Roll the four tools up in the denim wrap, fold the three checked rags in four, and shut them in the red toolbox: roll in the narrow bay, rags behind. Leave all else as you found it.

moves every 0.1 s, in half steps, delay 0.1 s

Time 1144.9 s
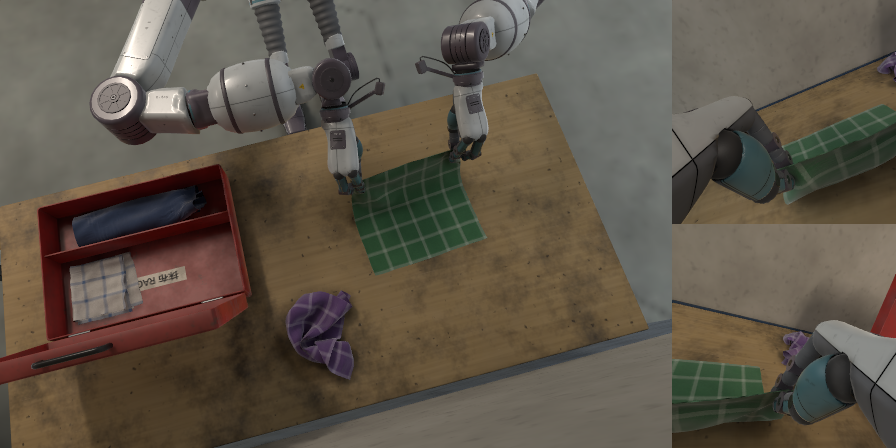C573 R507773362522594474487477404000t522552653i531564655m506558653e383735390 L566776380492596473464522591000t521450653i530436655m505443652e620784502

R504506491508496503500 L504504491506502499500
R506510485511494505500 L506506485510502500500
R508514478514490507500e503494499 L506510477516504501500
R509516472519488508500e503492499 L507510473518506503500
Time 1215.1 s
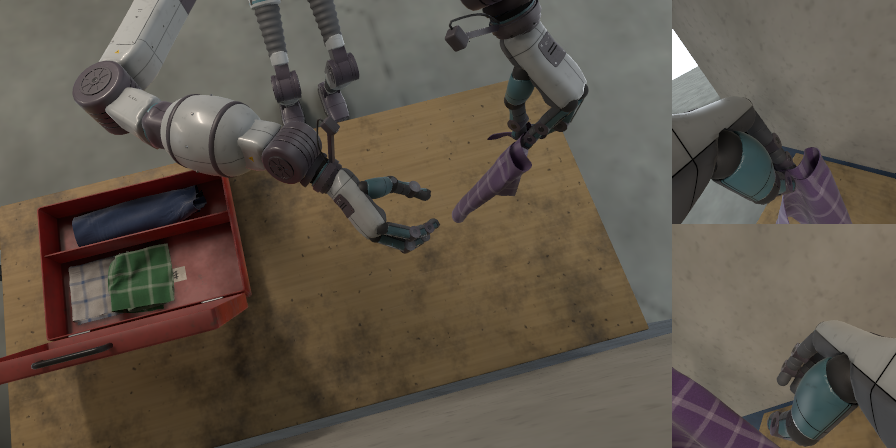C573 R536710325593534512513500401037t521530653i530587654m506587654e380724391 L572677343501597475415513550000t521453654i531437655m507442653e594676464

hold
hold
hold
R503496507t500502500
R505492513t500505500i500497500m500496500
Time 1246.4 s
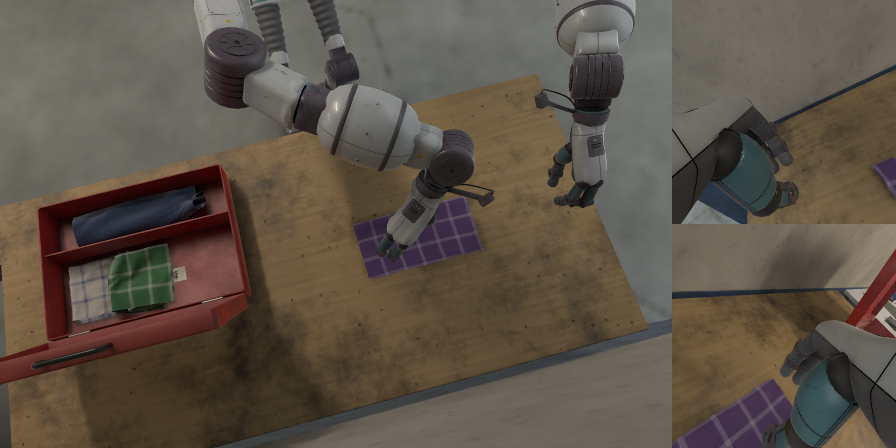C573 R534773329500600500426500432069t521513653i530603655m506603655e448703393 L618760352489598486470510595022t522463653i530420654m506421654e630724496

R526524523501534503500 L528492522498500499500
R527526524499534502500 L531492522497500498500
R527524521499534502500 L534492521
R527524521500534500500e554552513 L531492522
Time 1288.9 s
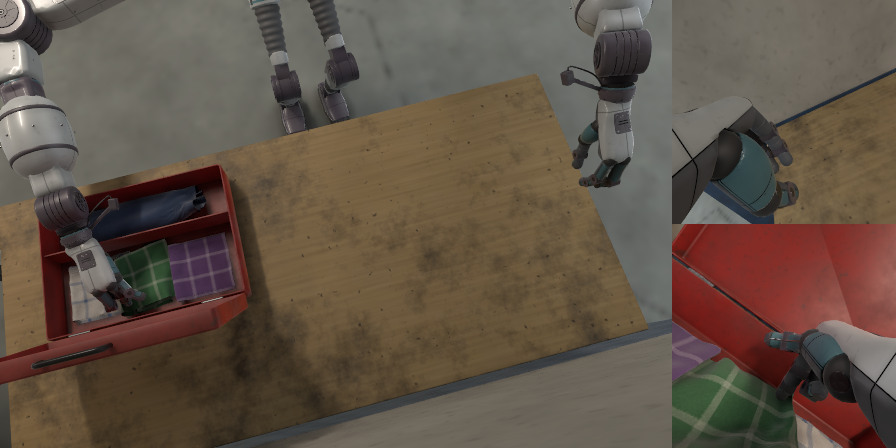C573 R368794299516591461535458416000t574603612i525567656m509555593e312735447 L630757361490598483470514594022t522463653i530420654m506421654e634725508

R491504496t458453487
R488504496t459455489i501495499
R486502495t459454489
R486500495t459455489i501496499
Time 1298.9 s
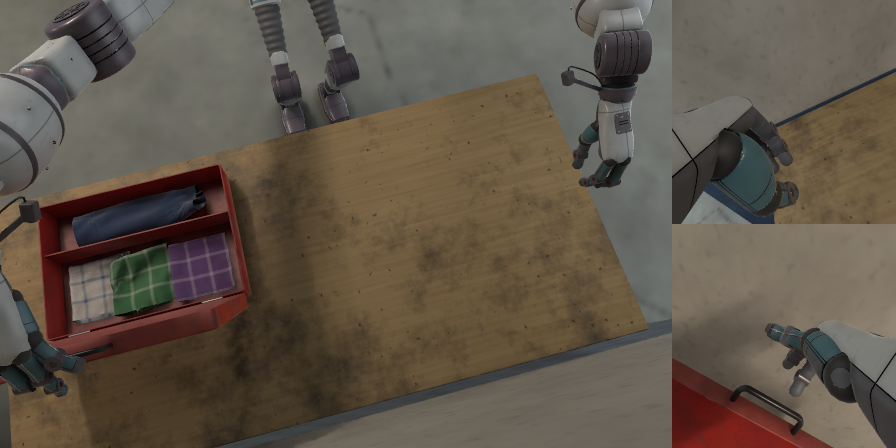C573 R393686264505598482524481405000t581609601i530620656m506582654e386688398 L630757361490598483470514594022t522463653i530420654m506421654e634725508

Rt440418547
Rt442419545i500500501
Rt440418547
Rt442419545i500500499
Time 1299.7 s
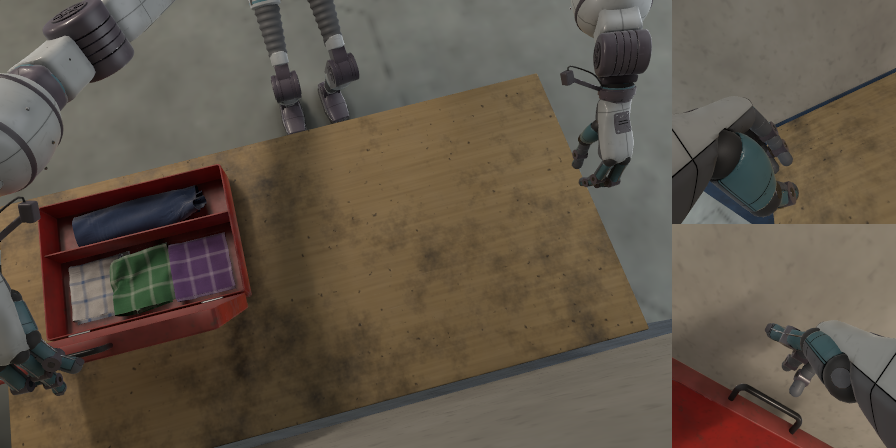C573 R392686264505598481523481405000t580608604i529616657m506582654e386688398 L630757361490598483470514594022t522463653i530420654m506421654e634725508

Rt497452536i501510497
Rt513475516i501510497m500510500
Rt510495501i501506498m500510500
Rt504502495
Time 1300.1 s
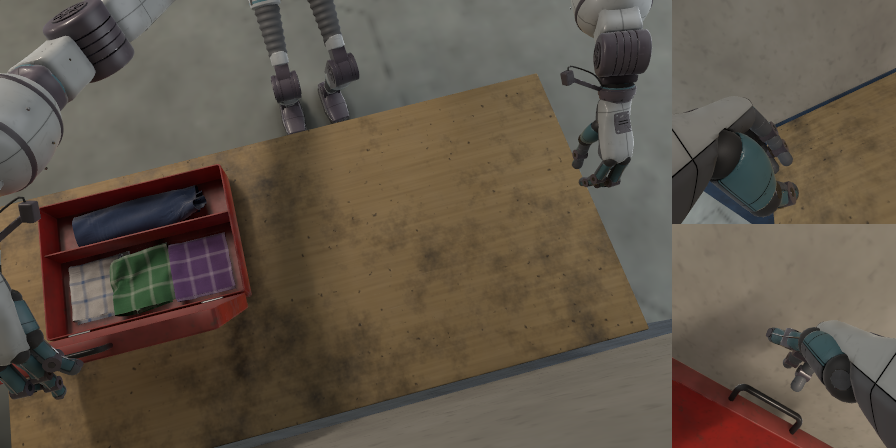C573 R392686263505598481523481405000t577602618i530622656m506593654e386688398 L630757361490598483470514594022t522463653i530420654m506421654e634725508

Rt505496496i501504499
Rt505489503
Rt506487505i500503499
Rt508486505i500499500
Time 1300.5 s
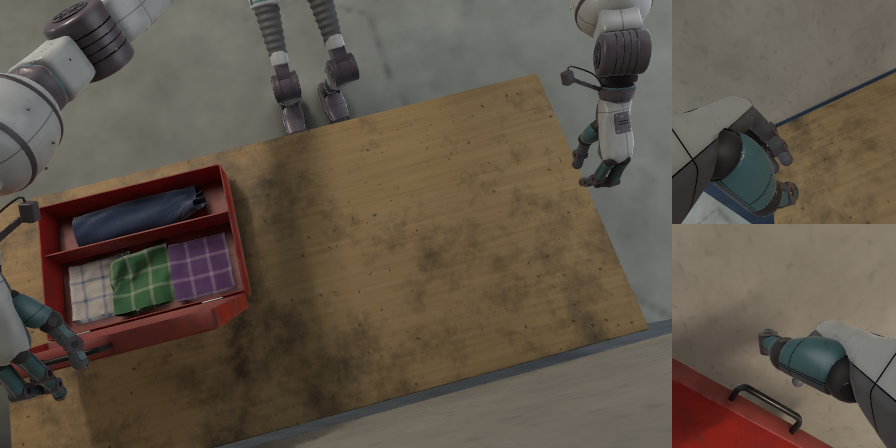C573 R392686263505598481523481405000t584599612i531625655m506599654e386688398 L630757361490598483470514594022t522463653i530420654m506421654e634725508

Rt509487503i500497501
Rt510488502i500494502
Rt508489501
Rt506490501i500499500
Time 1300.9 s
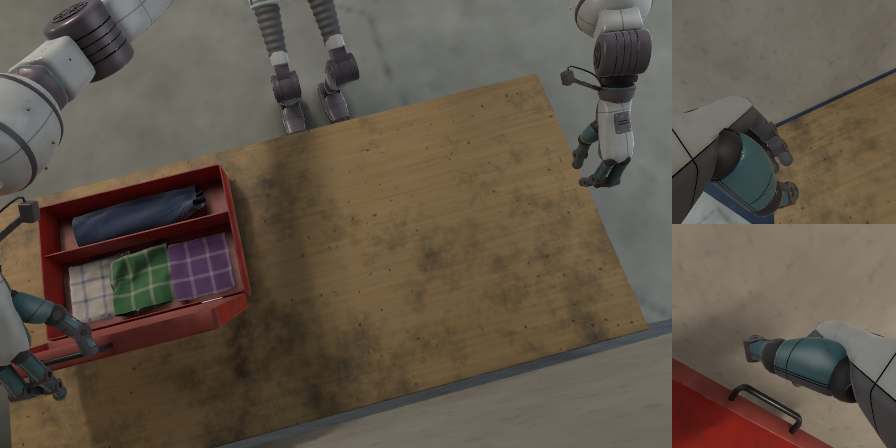C573 R392686263505598481523481405007t595583617i531623656m506599654e386688398 L630757361490598483470514594022t522463653i530420654m506421654e634725508

Rt506490501
Rt505490501i500501499
Rt505490501i500497500
Rt504489502i500494501
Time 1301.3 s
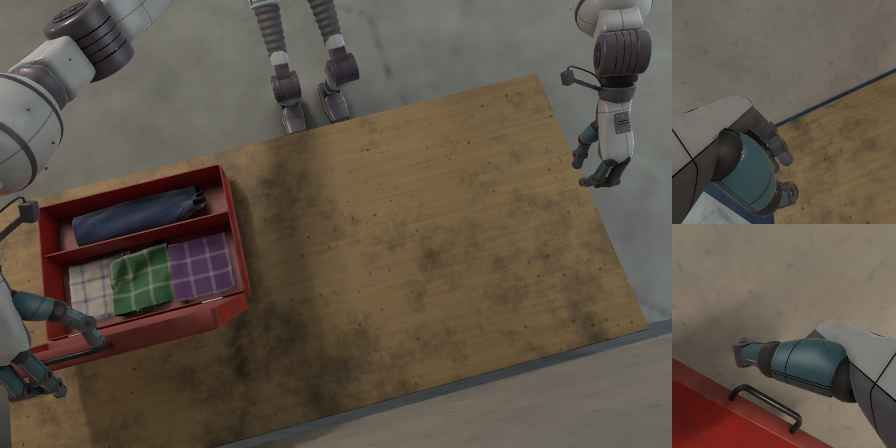C573 R392686263505598481523481405018t602571618i531621656m506599654e386688398 L630757361490598483470514594022t522463653i530420654m506421654e634725508

Rt504489501i499493501
Rt504489501i499494500
Rt503489501i500496500
Rt503489501i500496500
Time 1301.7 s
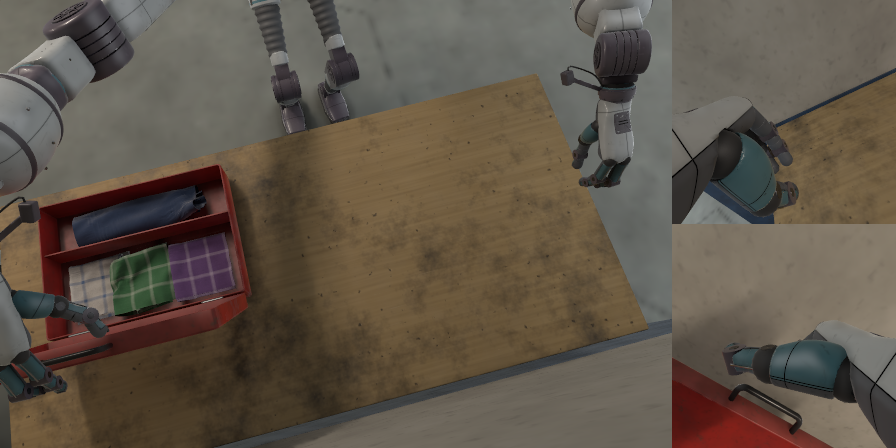C573 R393686263505598481523481405027t607558620i530613657m506599654e386688398 L630757361490598483470514594022t522463653i530420654m506421654e634725508

Rt503489501i500495500
Rt502489501
Rt502488501i500496499
Rt502488500i500496499
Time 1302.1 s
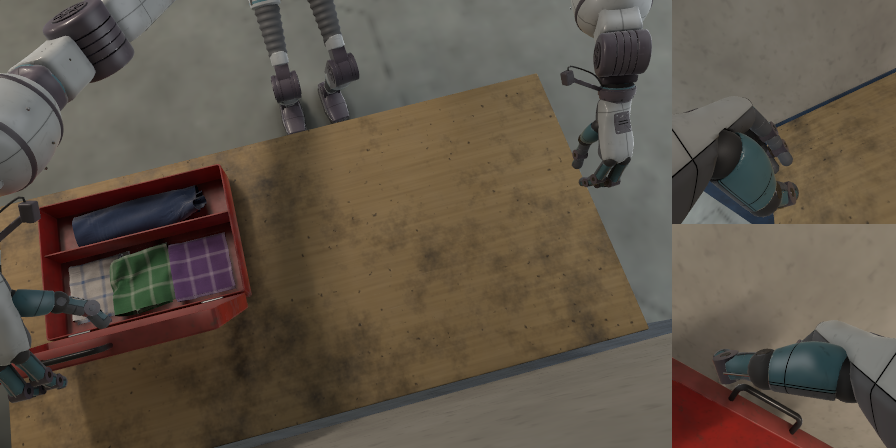C573 R393686263505598481523481405039t611543621i530607656m506599654e386688398 L630757361490598483470514594022t522463653i530420654m506421654e634725508

Rt502488500i500496499
Rt501488500i500495499
Rt501488500i500496499
Rt500491500i500497499
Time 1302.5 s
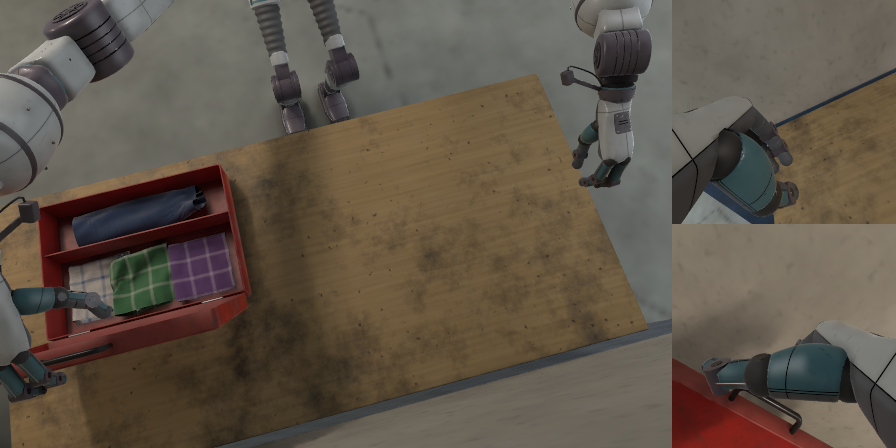C573 R393686263505598481523481405050t613531621i530602655m506599654e386688398 L630757361490598483470514594022t522463653i530420654m506421654e634725508

Rt499494501
hold
Rt496497504
Rt483494512
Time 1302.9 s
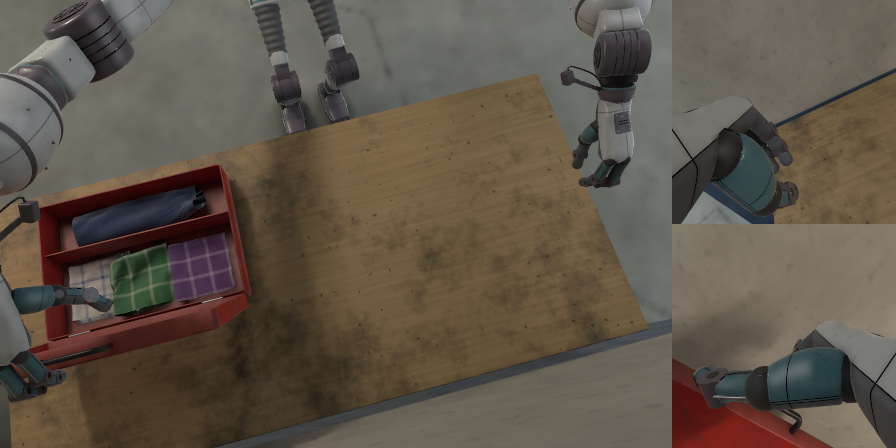C573 R393686263505598481523481405057t612521623i530599654m506599654e386688398 L630757361490598483470514594022t522463653i530420654m506421654e634725508

Rt481496513
Rt482498511
Rt485499509
Rt485498508
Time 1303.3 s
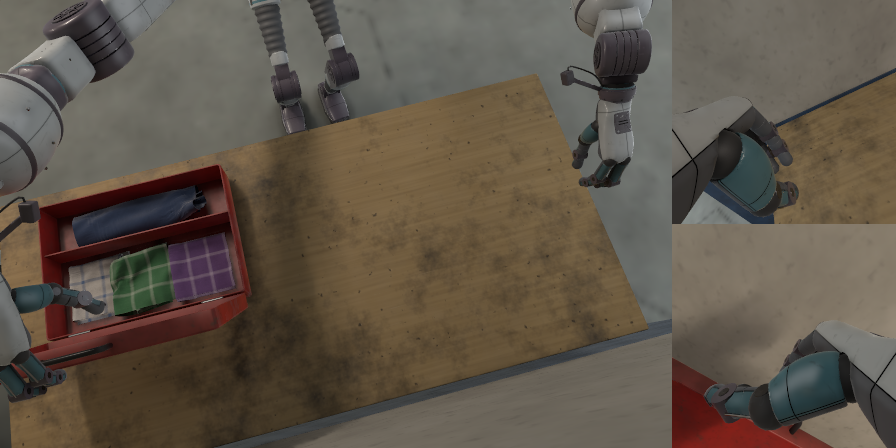C573 R392686263505598481523481405062t594517636i530599654m506599654e386688398 L630757361490598483470514594022t522463653i530420654m506421654e634725508

Rt485498507
Rt485499506
Rt484499505
Rt484499505
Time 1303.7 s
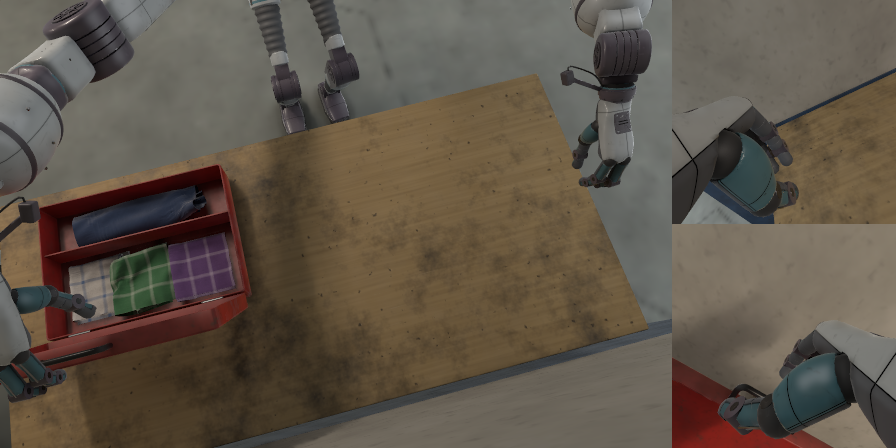C573 R392686263505598481523481405064t575515645i530599654m506599654e386688398 L630757361490598483470514594022t522463653i530420654m506421654e634725508

Rt484499504
Rt484500504
Rt484501503
Rt484501502
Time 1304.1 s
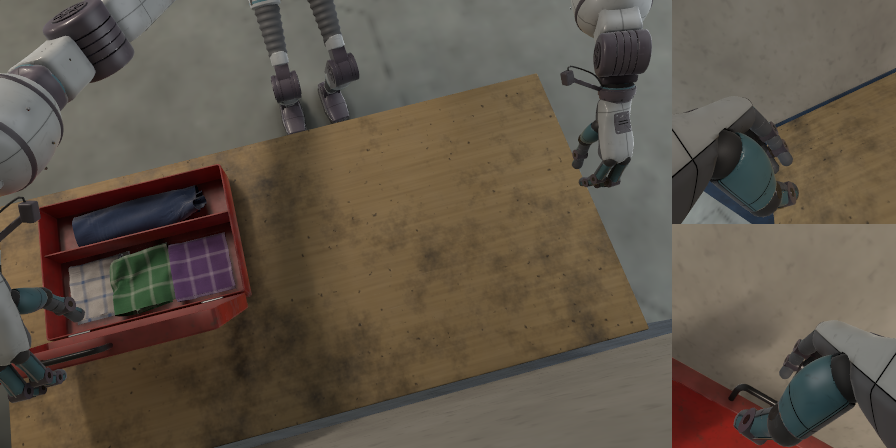C573 R392686263505598481523481405065t552514651i530599654m506599654e386688398 L630757361490598483470514594022t522463653i530420654m506421654e634725508

Rt484501501
Rt483501501
Rt484502500
Rt487503500i500497500m500497500
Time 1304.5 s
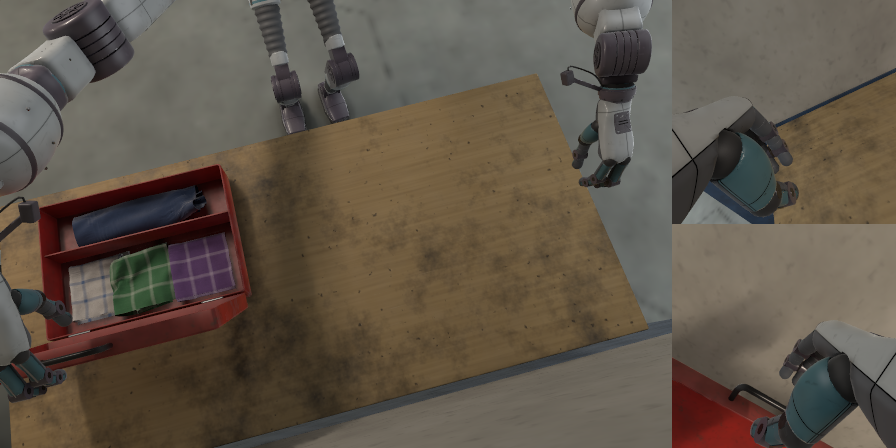C573 R392686263505598481523481405064t534515653i530599654m506599654e386688398 L630757361490598483470514594022t522463653i530420654m506421654e634725508

Rt493506500i500493500m500493500
Rt497509500i500490500m500490500
Rt499510500i500489500m500489500
Rt500511500i500489500m500489500
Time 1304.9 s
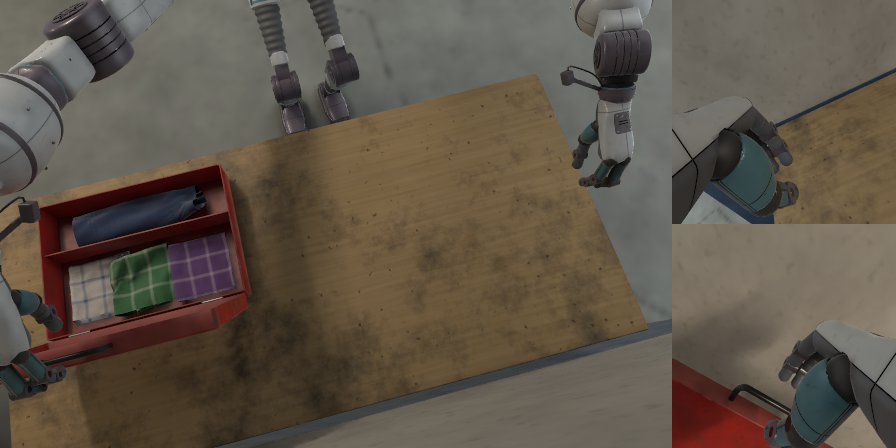C573 R393686263505598481523481405048t522523653i530591654m506591654e386688398 L630757361490598483470514594022t522463653i530420654m506421654e634725508

Rt500509500i500496500m500495500
Rt500503500i500496500m500496500
Rt500503500
hold
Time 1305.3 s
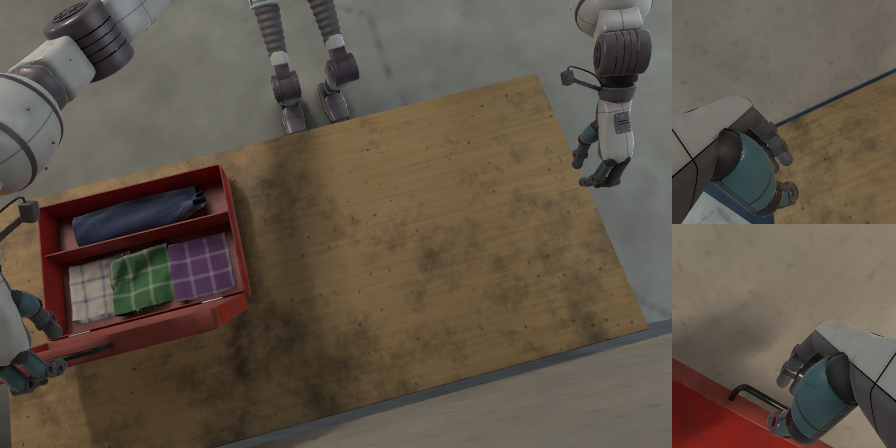C573 R393686263505598481523481405031t522531653i530584654m506583655e386688398 L630757361490598483470514594022t522463653i530420654m506421654e634725508

Rt501508498i500494499m500497499
Rt500501500i500501500m501500500
Ri500501500m500501500
hold
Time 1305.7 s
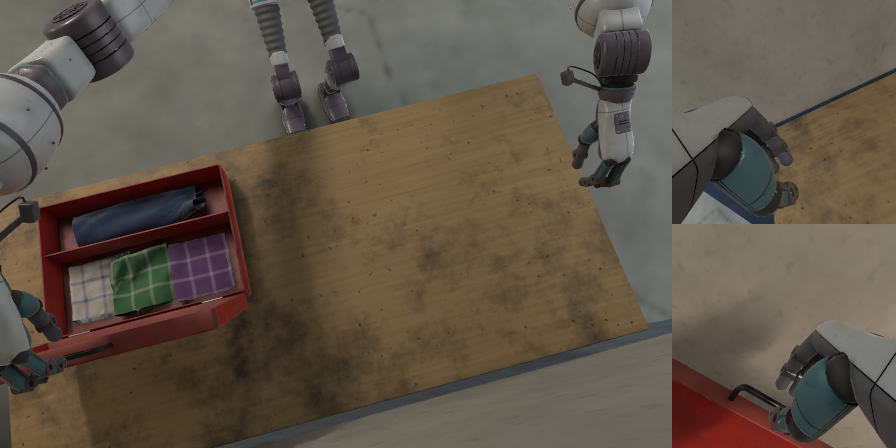C573 R393686263505598481523481405025t522535653i530581654m506581654e386688398 L630757361490598483470514594022t522463653i530420654m506421654e634725508

hold
hold
R501504498
R501506498
R502510497
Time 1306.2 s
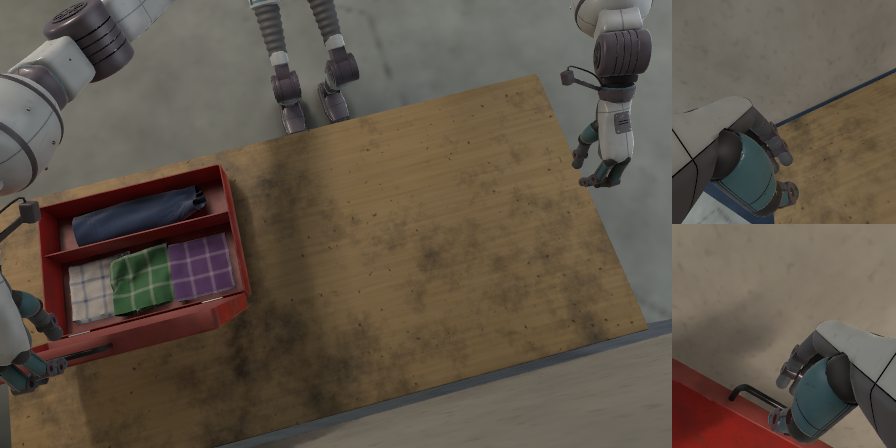C573 R393686263505598481523481405028t522534653i530582654m506583654e386688398 L630757361490598483470514594022t522463653i530420654m506421654e634725508

R501512496
R502512497
R502512497
R502510497
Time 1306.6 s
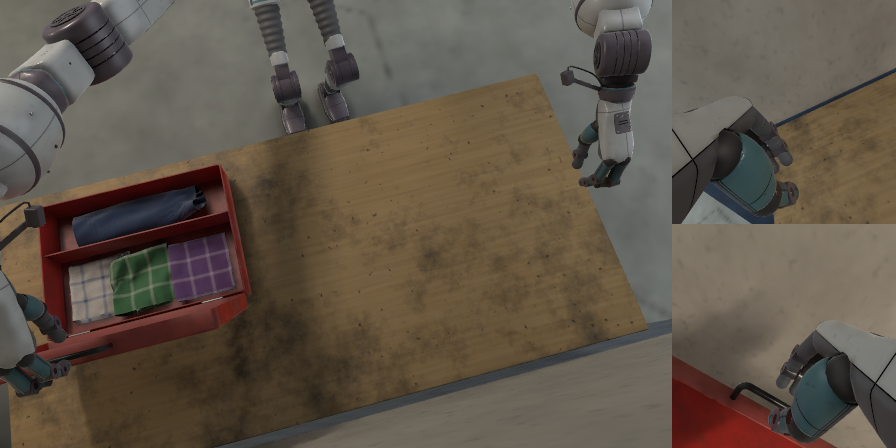C573 R393689263505598481523481405028t522534653i530582654m506583654e384690398 L630757361490598483470514594022t522463653i530420654m506421654e634725508

R502510497
R502510497
R501512496
R501512496
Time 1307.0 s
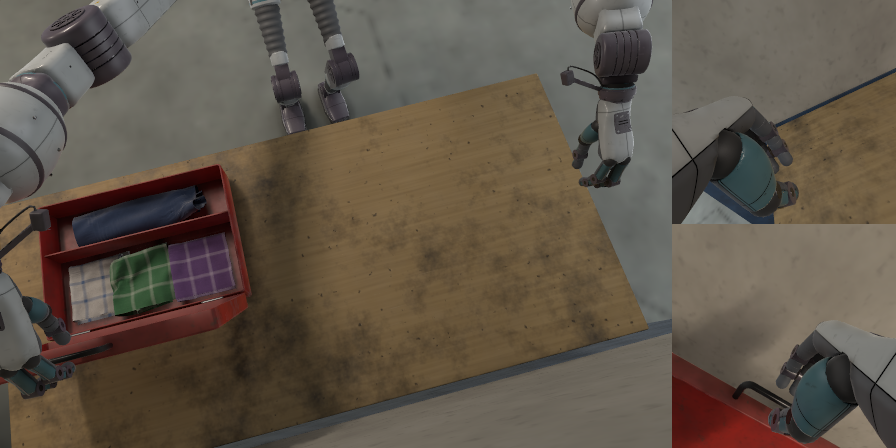C573 R394691262505598481524481405028t522534653i530582654m506583654e383691398 L630757361490598483470514594022t522463653i530420654m506421654e634725508

R501512496
R501512496
R501512496
R502512497
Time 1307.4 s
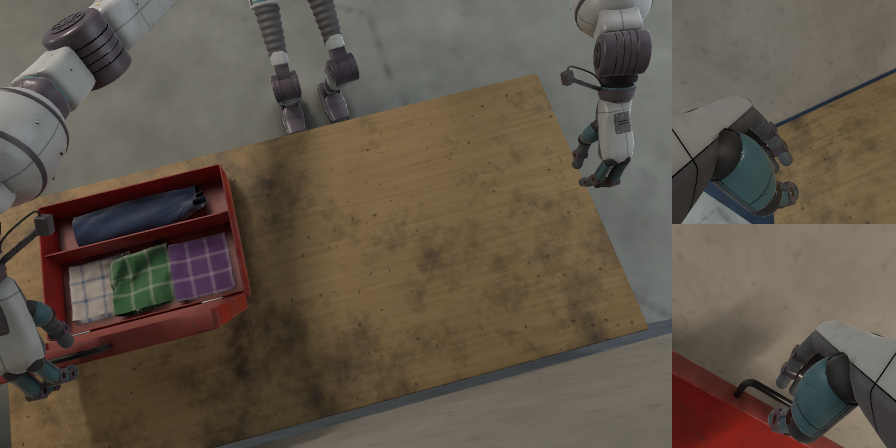C573 R394693261505598481523481405028t522534653i530582654m506583654e382693397 L630757361490598483470514594022t522463653i530420654m506421654e634725508

R501510498
R501506498
hold
hold
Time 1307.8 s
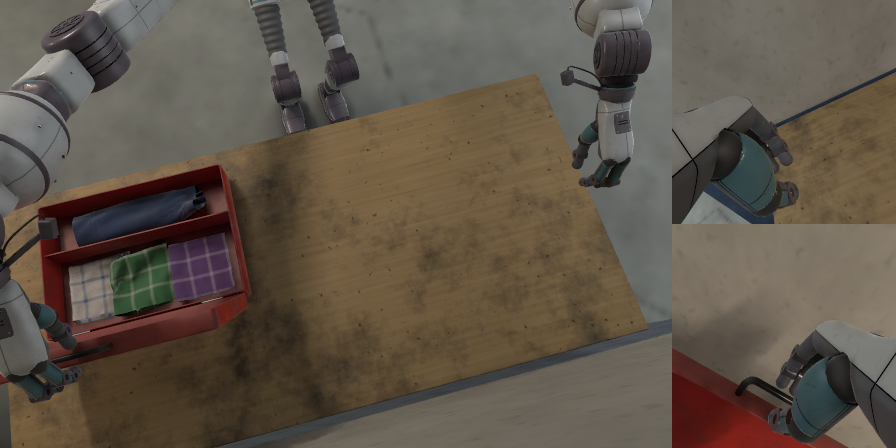C573 R394695261505598481523481405028t522534653i530582654m506583654e382694397 L630757361490598483470514594022t522463653i530420654m506421654e634725508

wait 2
Rt500502500m500499500
Rt500505500i500496500m500495500
hold
Rt500505500i500496500m500495500
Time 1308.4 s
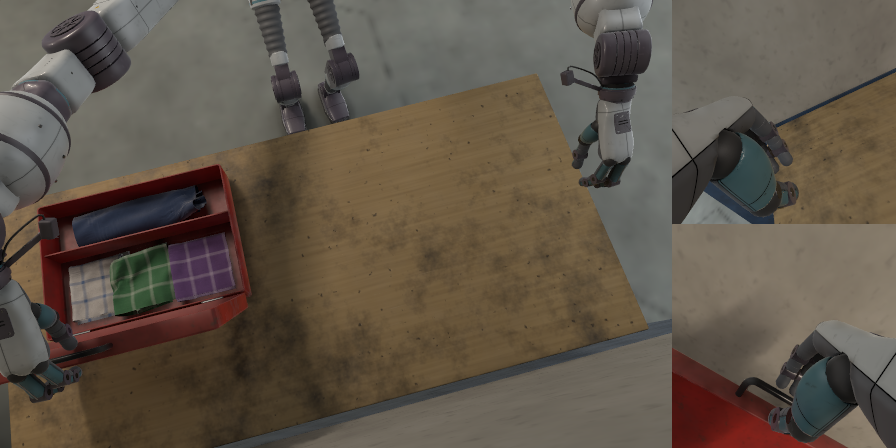C573 R394695261505598481523481405025t522535653i530581654m506581654e382694397 L630757361490598483470514594022t522463653i530420654m506421654e634725508

Rt500504500i500496500m500495500
Rt500504500i500496500m500495500
Rt499504500i500496500m500495500
Rt499504500i500496500m500495500
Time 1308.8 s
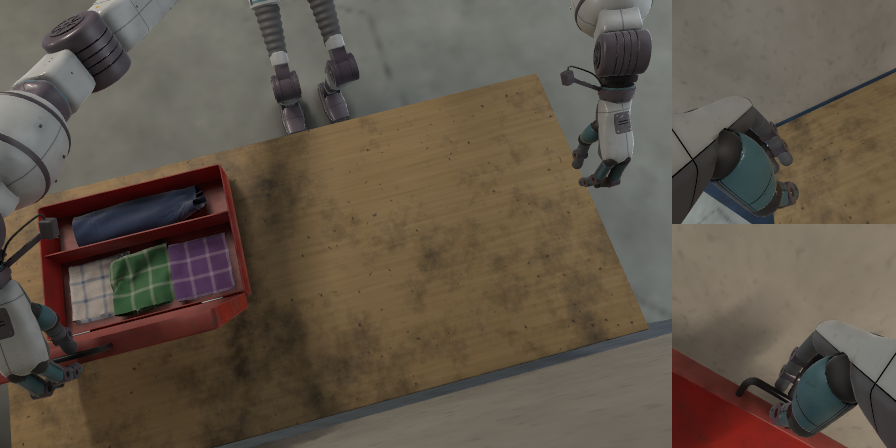C573 R394695261505598481523481405014t522541653i530576654m506575655e382694397 L630757361490598483470514594022t522463653i530420654m506421654e634725508

Rt500504500i500496500m500495500
Rt500505500i500496500m500495500
Rt500500499i500496500m500500499
Rt500499499i500495500m500500499
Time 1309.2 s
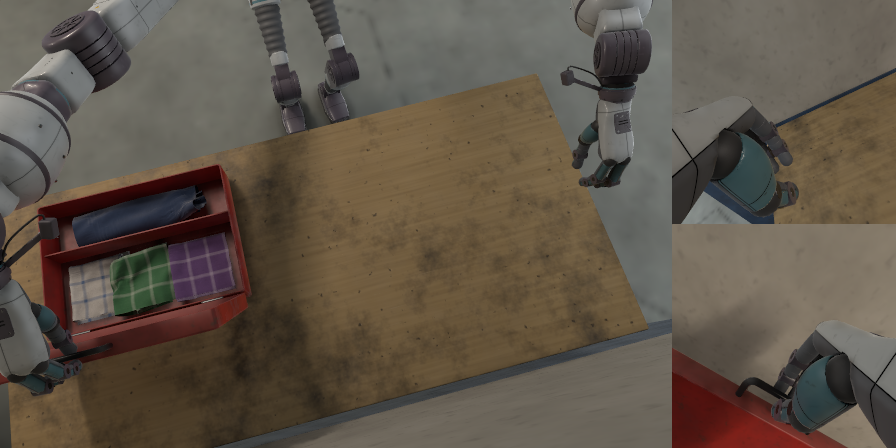C573 R394695261505598481524481405006t521544654i530571654m506570655e382694397 L630757361490598483470514594022t522463653i530420654m506421654e634725508

Rt500504499i500499500m500497499
Rt501511498i500496498m500495499
Rt502517496i500493497m500493498
Rt502519494i500491496m501493497
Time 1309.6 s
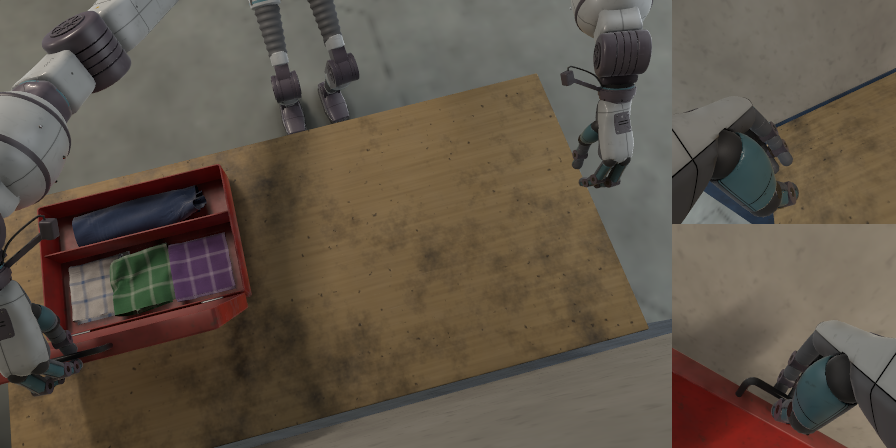C573 R394695260505598482523481405004t521545653i530569655m505569655e382694397 L630757361490598483470514594022t522463653i530420654m506421654e634725508

hold
R500498500m501493497
hold
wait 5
R501496503
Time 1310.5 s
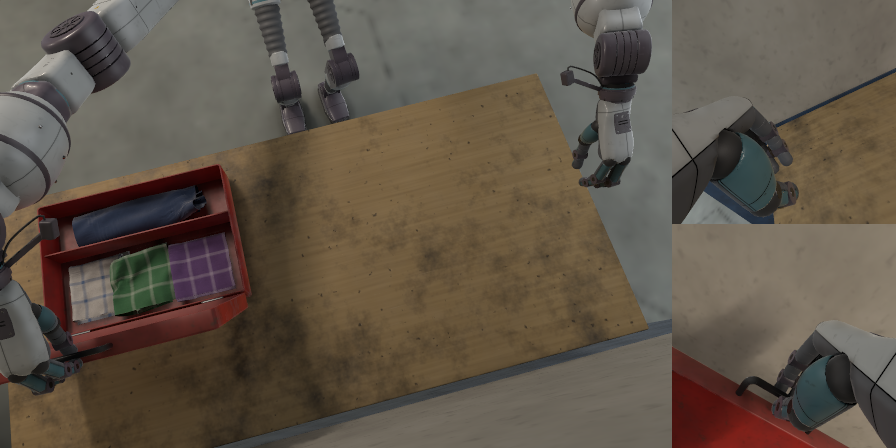C573 R394695261505598482524481405001t522547653i530568654m506568655e381695397 L630757361490598483470514594022t522463653i530420654m506421654e634725508

R498496506
R498494511
R498492513497500501500
R497492515
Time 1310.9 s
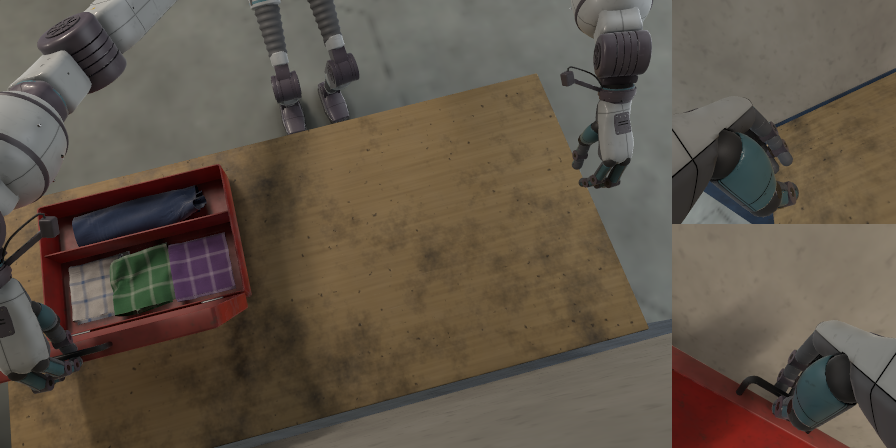C573 R394695262505598481524481405001t522547653i530569654m506569655e379695398 L630757360490598483470514594022t522463653i530420654m506421654e634725508

R497492515e469500513
R497492515498500499500
R498492513
R496492512
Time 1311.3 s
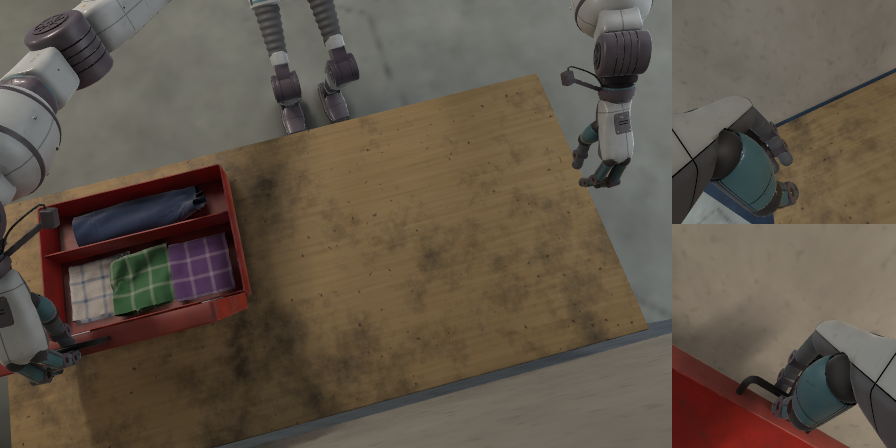C573 R393695264504598480524479405001t522547653i530569654m506569655e370697401 L630757360490598483470514594022t522463653i530420654m506421654e634725508

R498492513498500499500
R497492515
R497492515498500499500
R497492515
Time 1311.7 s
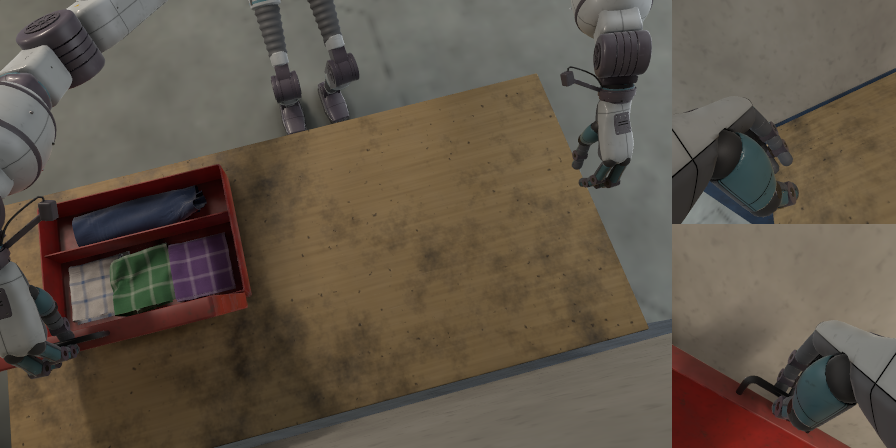C573 R392694266505598479523478405001t522547653i530569654m506569655e367698402 L630757360490598483470514594022t522463653i530420654m506421654e634725508

R498492513498500499500
R498492513
R498492513498500499500
R497490515
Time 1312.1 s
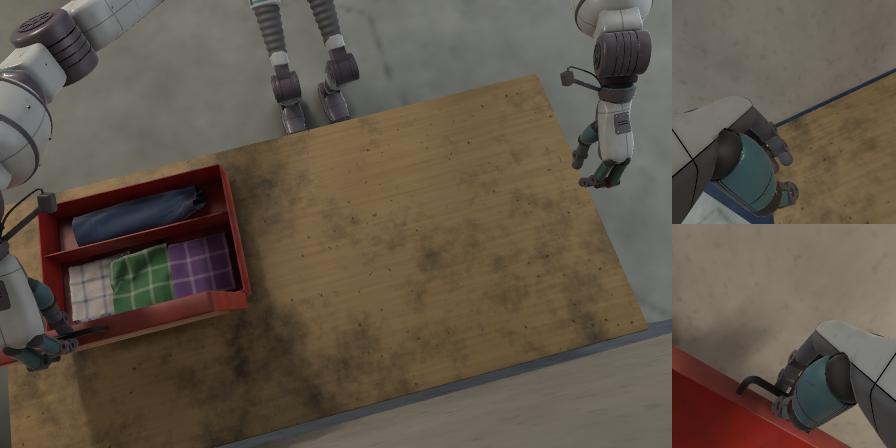C573 R392694269505597478523477405001t522547653i530569654m506569655e363699404 L630757360490598483470514594022t522463653i530420654m506421654e634725508

R497492515498500499500
R497492515
R497492515497500501500
R497492515
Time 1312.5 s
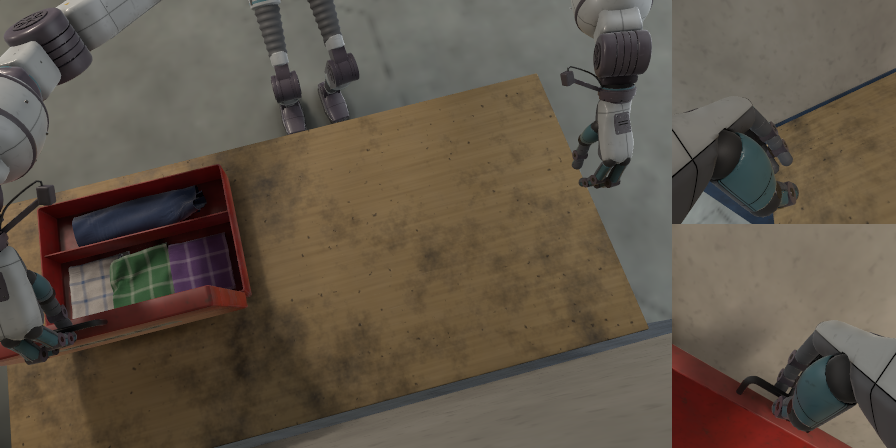C573 R391693271505597476523476406001t522547653i530569654m506569655e358701406 L630757360490598483470514594022t522463653i530420654m506421654e634725508

R497492515498500499500
R497492515
R497492515498500499500
R497492515
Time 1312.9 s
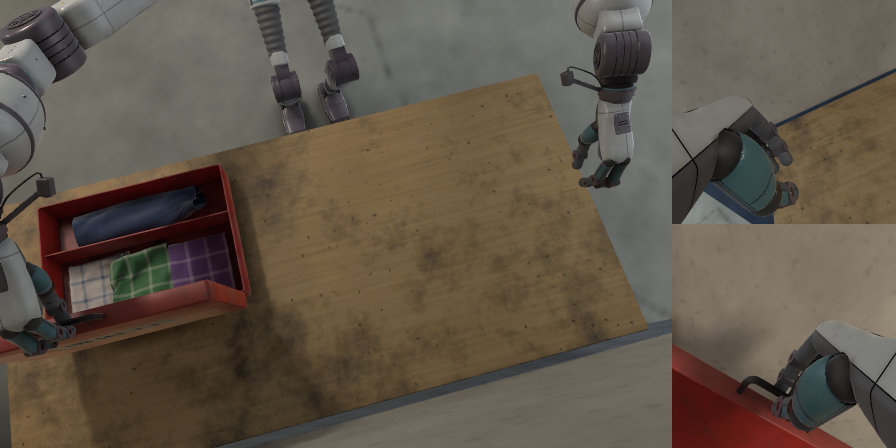C573 R391693274506597475523475406001t522547653i530569654m506569655e355702407 L630757360490598483470514594022t522463653i530420654m506421654e634725508

R498492513498500499500
R497492515
R497492515
R497492515497500501500
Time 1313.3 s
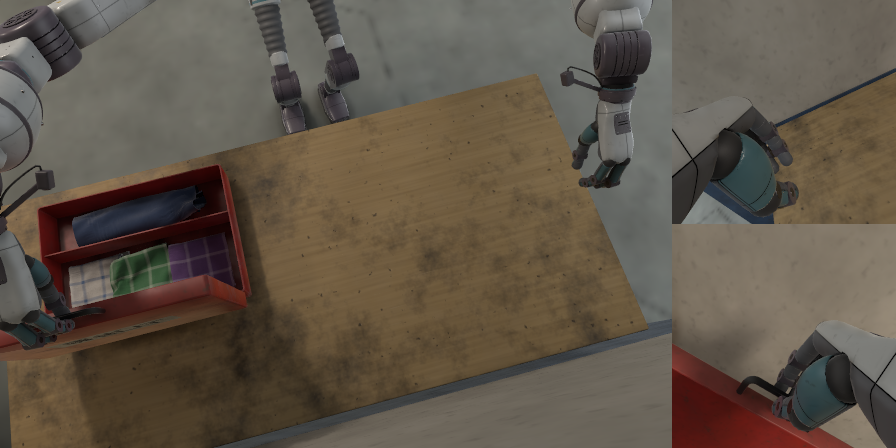C573 R390692276506596474523474406001t522547653i530569654m506569655e352703409 L630757360490598483470514594022t522463653i530420654m506421654e634725508

R497492515
R497492515
R497492515
hold
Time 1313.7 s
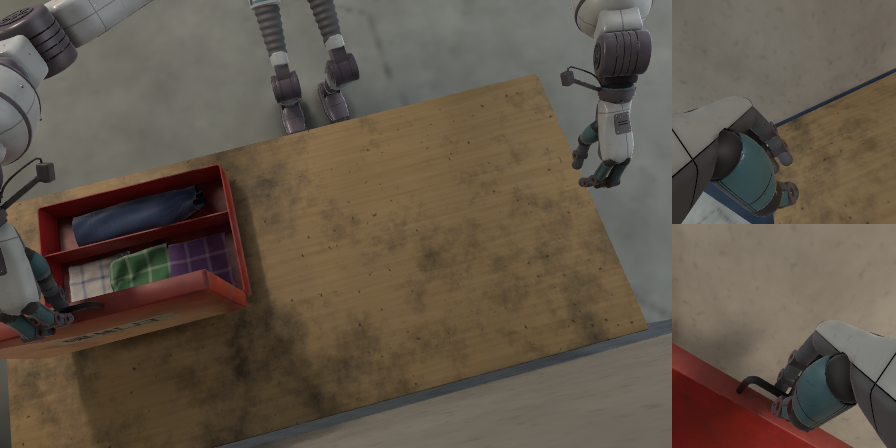C573 R389692278506596473523472407001t522547653i530569654m506569655e348704411 L630757360490598483470514594022t522463653i530420654m506421654e634725508

hold
hold
R499492509498500499500
R496492517
R494494530496500499500e467506523
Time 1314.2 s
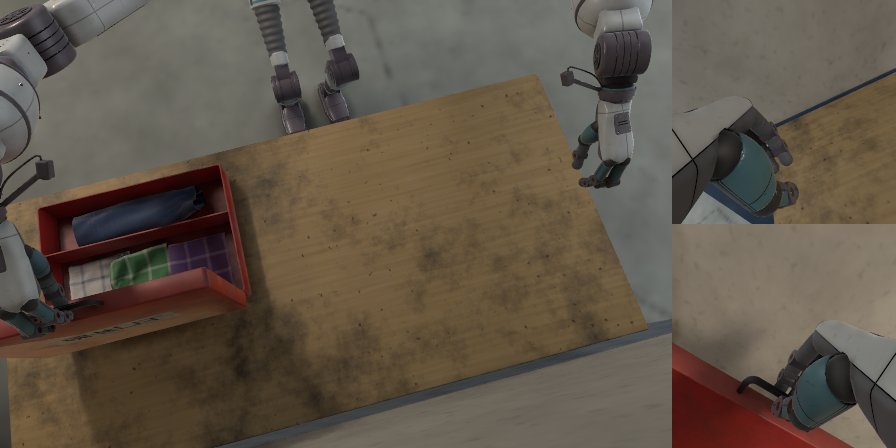C573 R389692279506596473523472407001t522547653i530569654m506569655e347704412 L630757360490598483470514594022t522463653i530420654m506421654e634725508

R490494542494500498500e455510534
R487494554492500497500e446518540
R485496560492500497500e443524548
R486494563492498497500t501515495i499491497m500492496
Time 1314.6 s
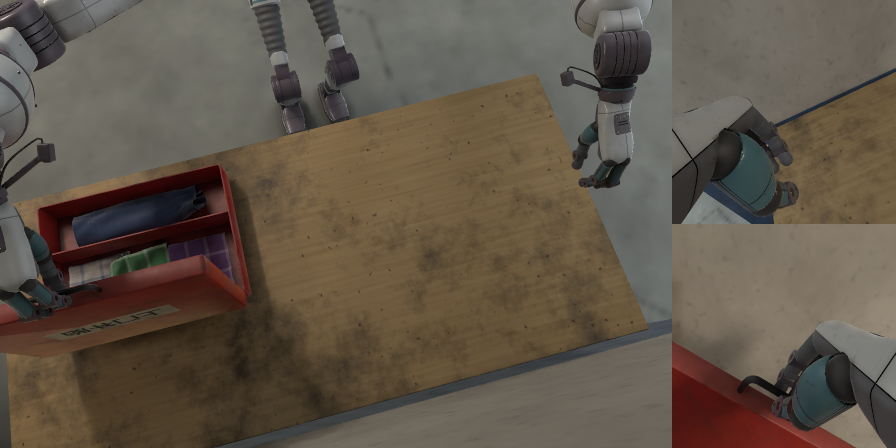C573 R387692286507595469523468408001t522547653i530569654m506569655e339707418 L630757360490598483470514594022t522463653i530420654m506421654e634725508

R486496563492498497500
R484500562492500497500
R486500563495500497500
R486502563495500497500
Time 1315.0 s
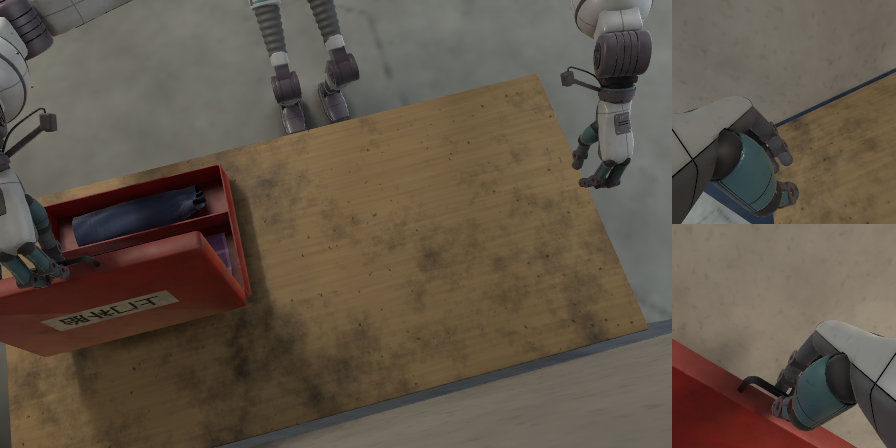C573 R385693298509592463523462410001t522547653i530568654m505568655e327713428 L630757360490598483470514594022t522463653i530420654m506421654e634726508

R485504560492500497500
R485506560492500497500
R484510562494500498500e460522555
R486512563494500498500e461522556
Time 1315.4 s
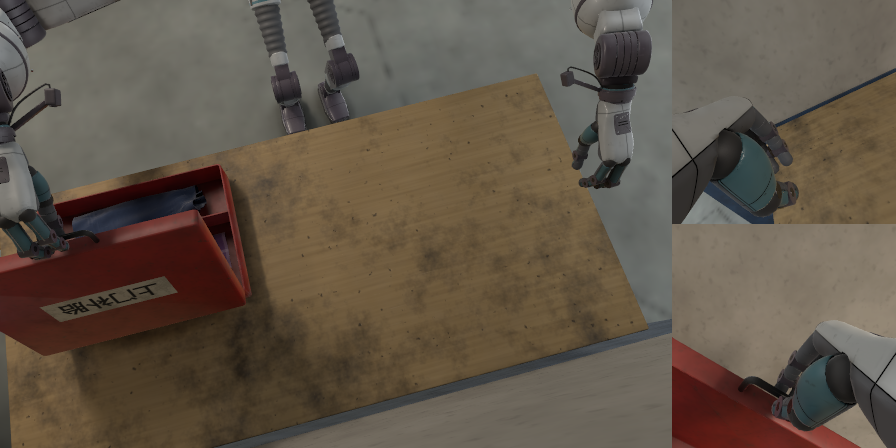C573 R382695310511590458522457413001t522547653i530568654m505568655e318719438 L630757360490598483470514594022t522463653i530420654m506421654e634726508

R485512560494500498500e462522562
R485514560492500497500
R487516557492498497500
R488516553494498498500
